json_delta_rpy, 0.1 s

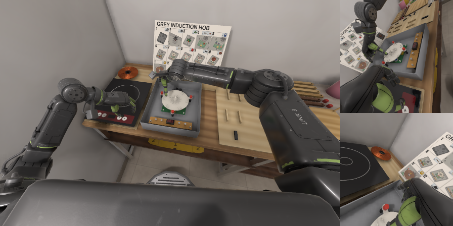R 595 70 98, 4 13 -99, 92 38 9, 69, tips 15 -11 123, 15 103 125, 6 44 74, -10 41 66, -21 39 59. L 399 224 108, 3 -2 -100, -59 81 -3, 37, tips 15 -21 124, 23 -73 125, 7 -72 125, -10 -40 66, -22 -39 60. Base. Head 3 55. Camera 96 6 550, 57 3 -82, 5 -100 0

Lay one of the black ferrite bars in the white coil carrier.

{"right": {"position": {"x": -2.8, "y": -19.6, "z": 1.2}, "rotation": {"roll": -0.3, "pitch": 0.0, "yaw": 0.3}, "grip": 0.51, "thumb": {"thumb_x": 0.0, "thumb_y": 0.6, "thumb_z": -0.9}, "index": {"index_x": 0.0, "index_y": -2.2, "index_z": -2.1}}}
